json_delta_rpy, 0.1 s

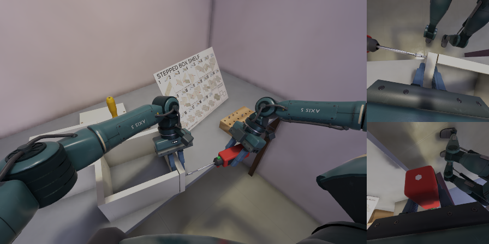R 382 -318 82, -7 53 -85, -100 -3 6, 42. L 404 -132 95, -38 -1 -92, -4 100 0, 18. Base. Head -22 42. Camera 107 -32 578, 69 -28 -67, -37 -93 0

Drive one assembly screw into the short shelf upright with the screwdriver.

{"right": {"position": {"x": -0.1, "y": 1.0, "z": 0.1}, "grip": 0.29}, "left": {"position": {"x": -0.1, "y": -0.4, "z": 0.0}, "rotation": {"roll": -0.2, "pitch": 0.1, "yaw": 0.2}, "grip": 0.00}}
